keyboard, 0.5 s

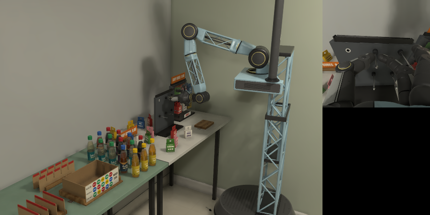R 74 829 2744, -78 18 60, 60 -2 80, 6, tips 0 -16 175, 30 96 175, 0 14 177, -30 96 175. Base. Camera 1901, 0 31 95, 100 0 0

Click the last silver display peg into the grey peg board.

> d41 s14 k8 q2 l12 z11 thumb 0 -2 1 index 0 25 -17 middle 0 1 1 ring 0 25 -16
